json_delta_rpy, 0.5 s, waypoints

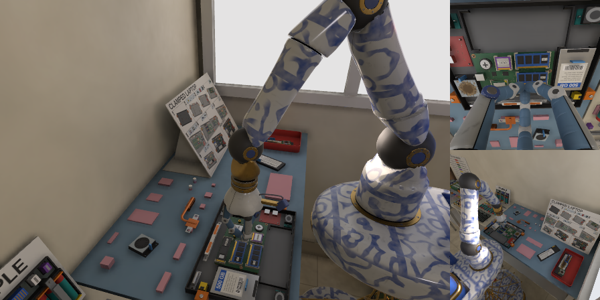R 398 137 862, 0 1 -100, 53 85 1, 1, tips 0 -9 145, 7 4 145, -7 4 145. Base. Camera 303 649 1401, 23 -84 -50, -97 -26 0

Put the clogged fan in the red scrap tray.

{"arm": {"position": {"x": -1.5, "y": -56.5, "z": 7.1}, "rotation": {"roll": 0.1, "pitch": 0.6, "yaw": -56.9}, "grip": 0.15, "thumb": {"thumb_x": 0.0, "thumb_y": -9.6, "thumb_z": 1.7}, "index": {"index_x": 9.6, "index_y": 6.2, "index_z": 2.0}, "middle": {"middle_x": -9.7, "middle_y": 6.3, "middle_z": 1.9}}, "base": {"forward": 0.0, "left": -0.2, "turn_left": 0.0}}
